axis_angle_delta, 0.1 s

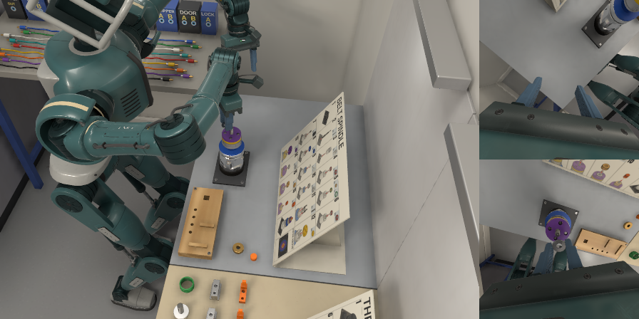R 373 -12 206, 0 -1 -100, 51 -86 0, 24. L 386 255 181, 13 -23 -97, -86 -51 0, 66. Base. Camera 517 -911 1103, -8 65 -76, 99 13 1

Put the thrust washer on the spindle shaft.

right position: 0.1 -0.1 -0.4; rotation: 0.69 -0.47 -0.55 0.2; gripper: 1.4
left position: 0.0 0.3 -0.1; rotation: 0.94 0.18 0.28 0.4
base: 0.0 0.0 0.0
